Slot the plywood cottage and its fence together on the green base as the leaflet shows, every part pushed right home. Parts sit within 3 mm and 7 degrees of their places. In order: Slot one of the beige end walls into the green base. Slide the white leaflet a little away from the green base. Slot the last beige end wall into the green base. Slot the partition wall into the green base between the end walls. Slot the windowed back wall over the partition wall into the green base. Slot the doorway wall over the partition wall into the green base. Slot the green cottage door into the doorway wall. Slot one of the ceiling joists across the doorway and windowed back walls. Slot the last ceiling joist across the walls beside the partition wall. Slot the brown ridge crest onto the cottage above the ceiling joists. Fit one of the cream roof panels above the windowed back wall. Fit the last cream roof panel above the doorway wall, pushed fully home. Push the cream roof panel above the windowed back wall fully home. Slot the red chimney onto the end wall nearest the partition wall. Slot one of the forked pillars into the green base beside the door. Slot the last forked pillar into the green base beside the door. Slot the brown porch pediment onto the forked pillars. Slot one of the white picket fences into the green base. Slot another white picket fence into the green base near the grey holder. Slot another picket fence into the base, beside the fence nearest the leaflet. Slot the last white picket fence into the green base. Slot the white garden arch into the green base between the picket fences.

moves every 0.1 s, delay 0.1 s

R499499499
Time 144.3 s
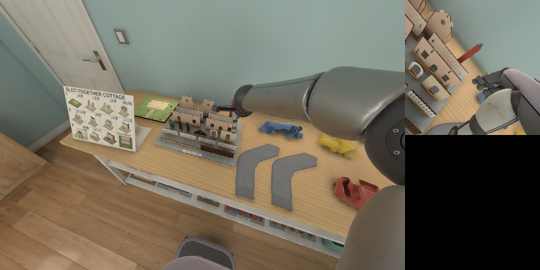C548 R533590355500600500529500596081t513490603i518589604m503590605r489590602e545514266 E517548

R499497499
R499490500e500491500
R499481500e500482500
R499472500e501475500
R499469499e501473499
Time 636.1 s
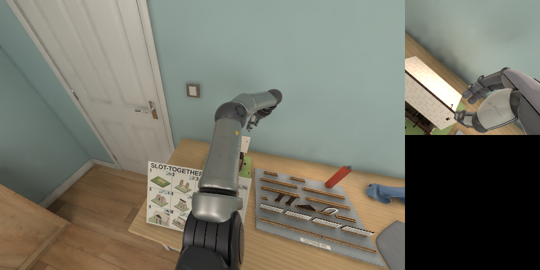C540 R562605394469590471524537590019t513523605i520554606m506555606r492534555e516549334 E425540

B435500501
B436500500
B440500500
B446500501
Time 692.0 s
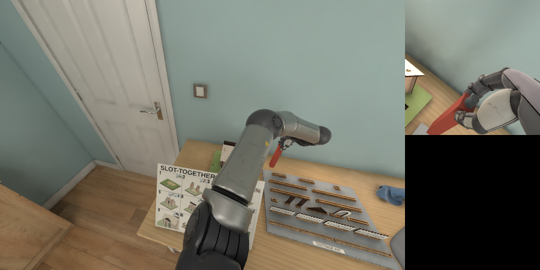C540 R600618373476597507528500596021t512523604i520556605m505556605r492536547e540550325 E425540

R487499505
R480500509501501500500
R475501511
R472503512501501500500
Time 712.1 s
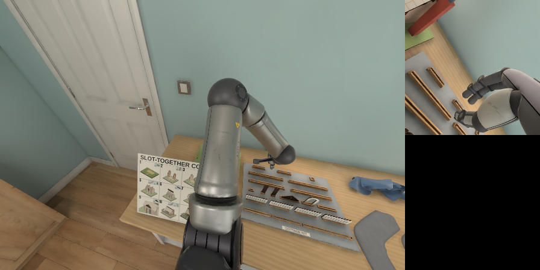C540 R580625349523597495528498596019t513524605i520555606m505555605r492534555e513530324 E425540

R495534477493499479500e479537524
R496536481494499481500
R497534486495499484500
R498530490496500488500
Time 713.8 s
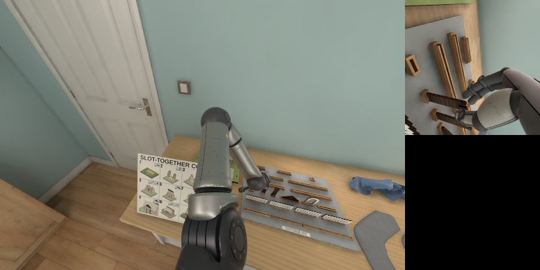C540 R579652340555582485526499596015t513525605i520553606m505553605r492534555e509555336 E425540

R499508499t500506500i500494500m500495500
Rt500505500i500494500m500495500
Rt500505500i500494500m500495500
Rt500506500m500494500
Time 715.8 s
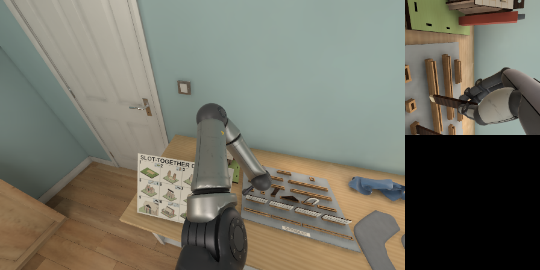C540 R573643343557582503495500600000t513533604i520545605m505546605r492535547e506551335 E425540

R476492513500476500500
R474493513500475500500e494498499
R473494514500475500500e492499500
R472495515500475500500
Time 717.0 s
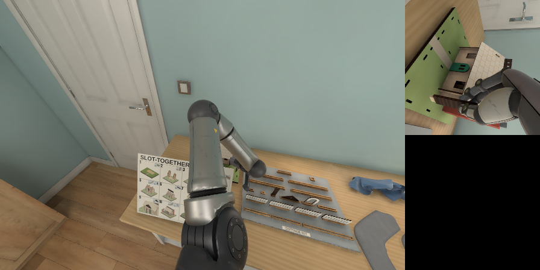C540 R543639362534583545420500560000t513533604i520545605m505546605r492535547e500548334 E425540

R460504523500476500500e493500499
R457507525500477500500e493500499
R455509526500481500500e493499499
R456510525e492498498
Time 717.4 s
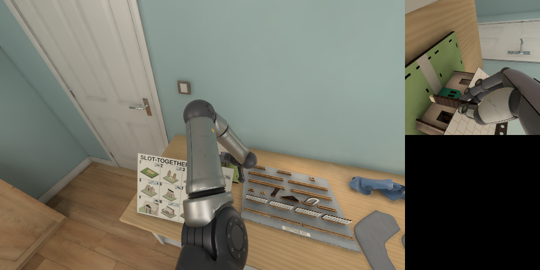C540 R529641370519583553406500535000t513533604i520545605m505546605r492535547e497547334 E425540

R460511522e493497498
R466513518e496501500
R474514513e500505502
R482515509e502507503
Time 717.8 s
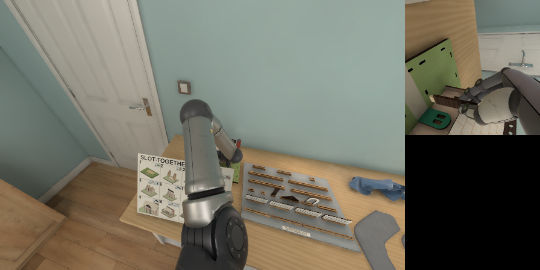C540 R516646378516583554404500529000t513533604i520545605m505546605r492535547e495547333 E425540

R490512505
R495507502
hold
hold
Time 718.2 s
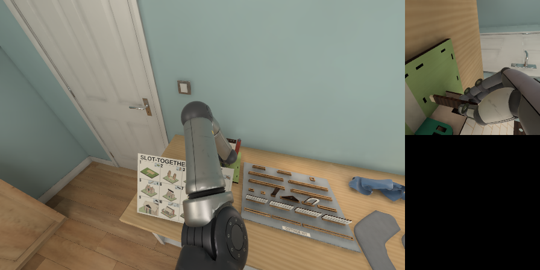C540 R512650380516583554404500529000t513533604i520545605m505546605r492535547e495549334 E425540

hold
R502501503501501502500i497491496m500493496r500501500
R504503507502501503500
R504506507
R502507504501501501500
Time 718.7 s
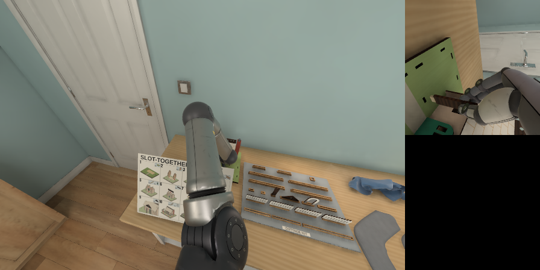C540 R513650381515582555404498529000t513533604i519544605m505545605r492536547e497550334 E425540

R500505501
hold
hold
hold
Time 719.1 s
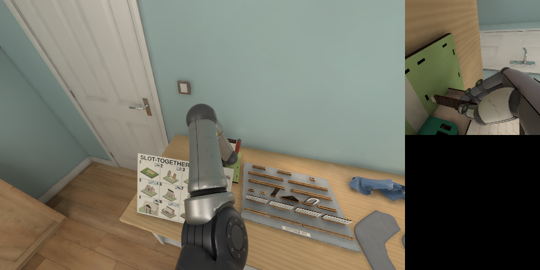C540 R514652382515582555405497530000t513533604i519544605m505545605r492536547e499551335 E425540

R500500499
R500501498499500499500
R500502497
R500503497499500499500
R500503498
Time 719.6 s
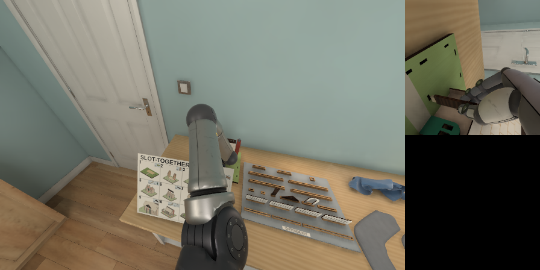C540 R514653382515582555405498530000t513533604i519544605m505545605r492536547e499552335 E425540

R499502500
R499501501
R499501501i499492497m500494497
R499500501
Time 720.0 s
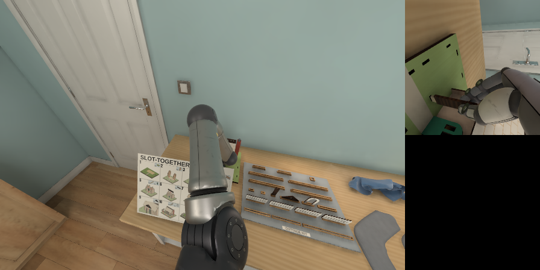C540 R514654382515583554405498530000t513533604i519545605m505545605r492536547e499552335 E425540

hold
R499500500
R499500500
R499501501
hold
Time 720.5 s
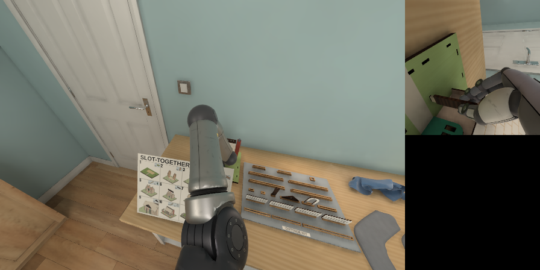C540 R514654383515583554405498530000t513533604i520545605m506545605r492536547e499552336 E425540

hold
R499501499
hold
R500502498
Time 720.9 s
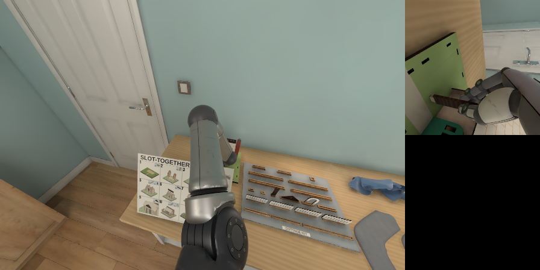C540 R513655383515583554405498530000t513533604i520544605m506545605r492536547e500553336 E425540

R500503498
R500503498
R500504498
R500504498
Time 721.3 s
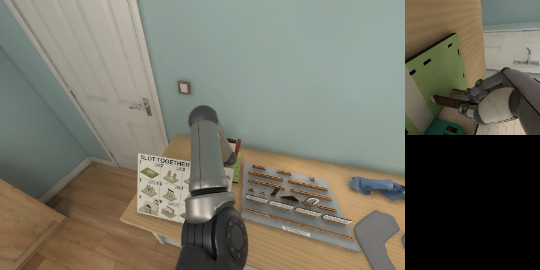C540 R513655383515582554405498530000t512533604i520544605m506545605r492536547e500553336 E425540

R500505499e501506502
R500505499e500506502
R500499500e501500500
hold
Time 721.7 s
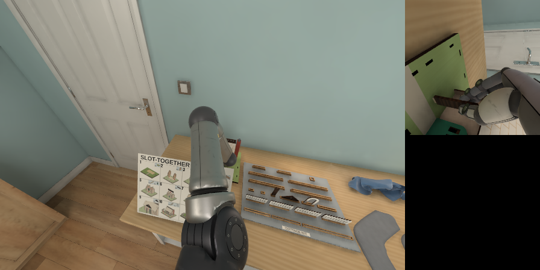C540 R513656383515582555405498530000t512533604i520544605m506546605r492536547e500554337 E425540

hold
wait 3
R500500499
hold
hold
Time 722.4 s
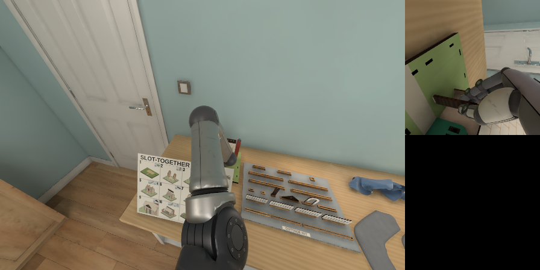C540 R514656382515583554405498530000t513533604i520544605m506546605r492536547e500553336 E425540

hold
hold
R500500499
R500501499
Rt503515494
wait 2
R500501499t505522490i497488495m498490495
R500502500t506528486i496485493m498487493
R500503500t506528485
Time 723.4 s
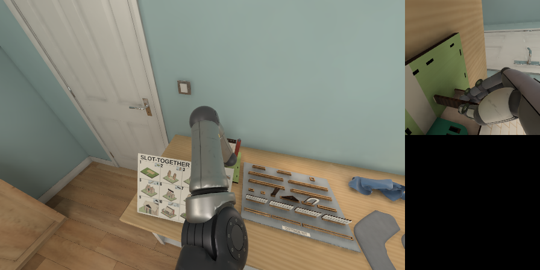C540 R514656383515583554405498530000t512534604i520544605m506546605r492536547e501554336 E425540

R500504500i496485493
R500505500
R500506500
R500506500
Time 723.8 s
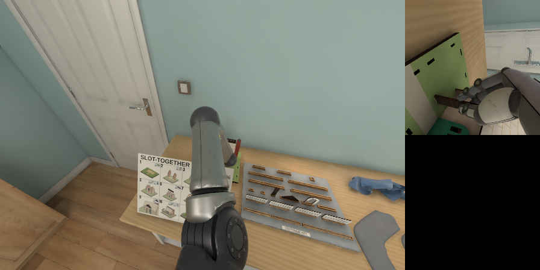C540 R514657383515582555405498530000t512534604i523543605m504545605r492536547e501554337 E425540

R500507500i493485492
R500500500500500500500
hold
hold
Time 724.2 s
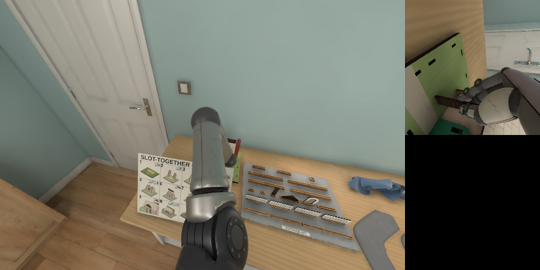C540 R514657383515582555405497530000t511534604i522543605m504545605r492536547e502555337 E425540

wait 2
Rt508528485i493484492
hold
R500501500499500499500
R500502500
hold
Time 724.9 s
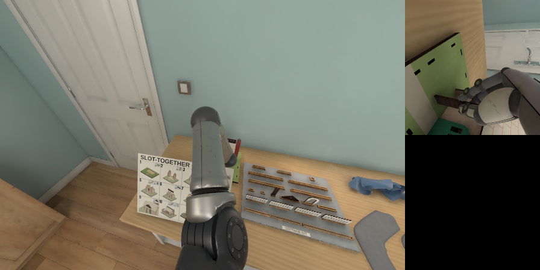C540 R514657383515582555405498530000t512534604i522543605m504545605r492536547e502554336 E425540

Ri494483491
hold
hold
hold
R499502501i496484492
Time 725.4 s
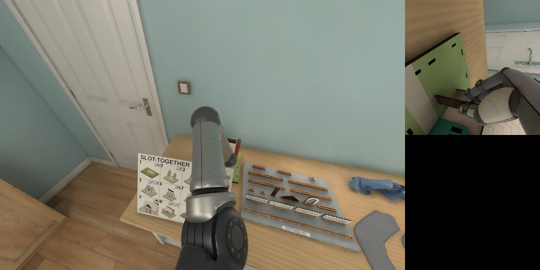C540 R514657383516583554405498530000t512534604i519544605m504545605r492536547e502554337 E425540

hold
Rt506522490i497487495m500490495
Rt502508497i497495498m500497498
Rt500499500i498501500m500501500
Rt500498500i499503500m500502500
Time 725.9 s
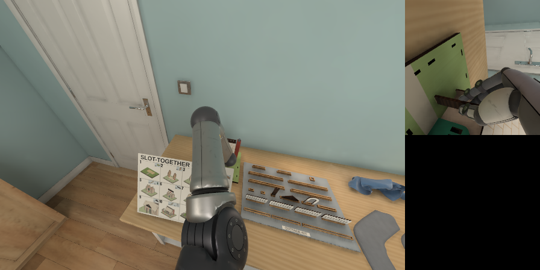C540 R514657383516583554405498530000t511533604i520544606m503545605r492536547e502554337 E425540

Rt501497500i500504500m500503500
Rt500497500i500505500m500504500
Rt501492500i500508500m501508501r500499504
Rt501494500m501506501
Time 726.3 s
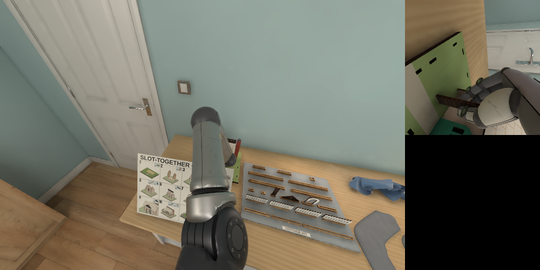C540 R514658383516583554405498530007t512529604i520549606m504549605r492536547e502554336 E425540

Rr500499504
Rm501501500r500499504
Rr500499504
hold
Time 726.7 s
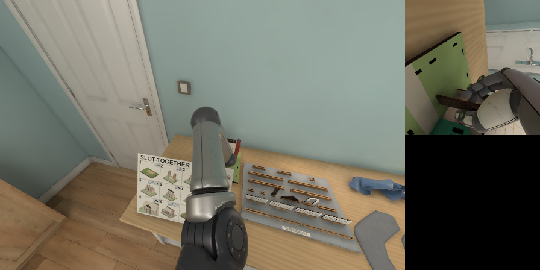C540 R514658383516583554405498530017t513524604i519554606m505554606r492535552e502554336 E425540

Rr500499502
hold
R500497499
R500491499
R499484499
R499476499
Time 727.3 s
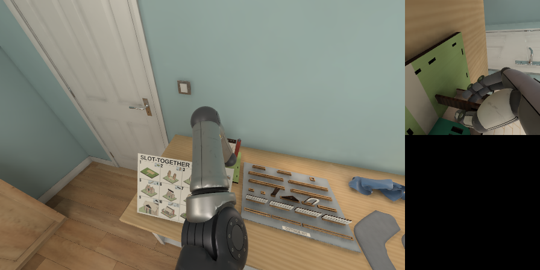C540 R514657383516583554405498530018t513524604i519554606m505554605r492534555e501554336 E425540

R500470499e485481492
R500467499e484481491
R503467498e485482491
R511472495e492487493
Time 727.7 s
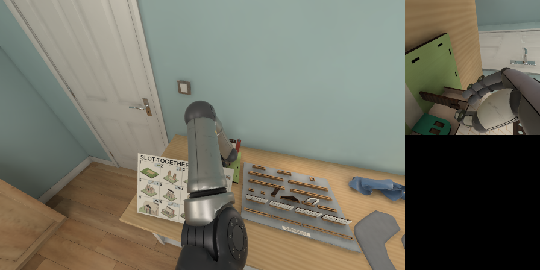C540 R514648383516583554405498530018t513524604i519554606m505554605r492534555e497548334 E425540

R522478491500501500500e499493497
R533485487500504500500e505498500
R541490483500507500500e509503503
R545494479500513500500e511506504
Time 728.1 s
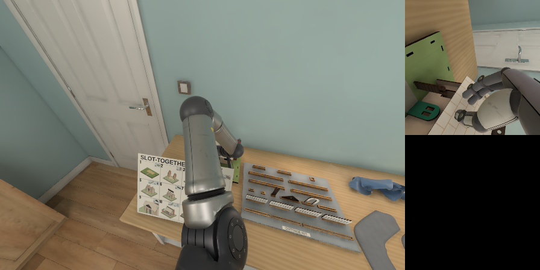C540 R520640380517583554405498531018t513524604i519554606m505554605r492534555e495544332 E425540

R548496477500518500500e511506504
R547497476500522500500e511504503
R546498475500524500500e511504503
R543498475500524499500e510504502
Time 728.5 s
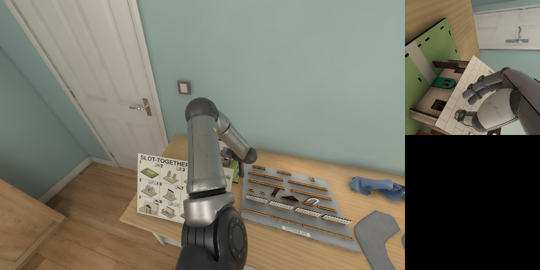C540 R536638373526583550413498548018t513524604i519554606m505554605r492534555e499546333 E425540

R542498475500524499500e509505502
R540499476500524499500e510505502
R539499475500524499500e509506503
R538500475500524500500e509507503
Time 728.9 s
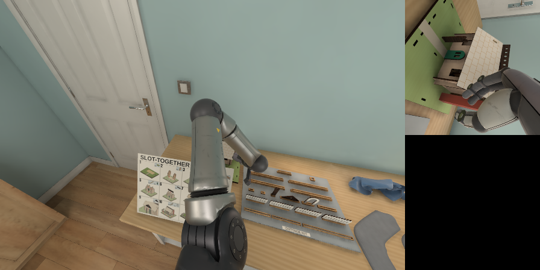C540 R552638365539583540430498571018t513524604i519554606m505554605r492534555e502547334 E425540

R537499475500524500500e509507503
R536500475499524500500e509507502
R535500476499523499500e509507502
R534501476500523499500e510507502
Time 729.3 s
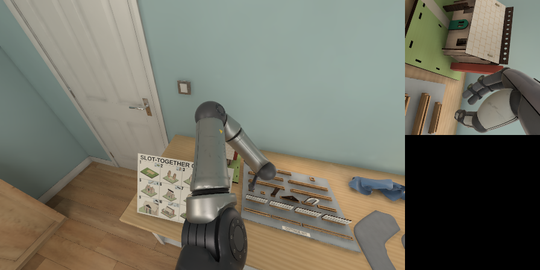C540 R565638356549583527453499588018t513524604i519554606m505554605r492534555e505549335 E425540

R533502476500524499500e510508502
R532502476500524500500e509508502
R531503476499524500500e508508502
R529505477499524500500
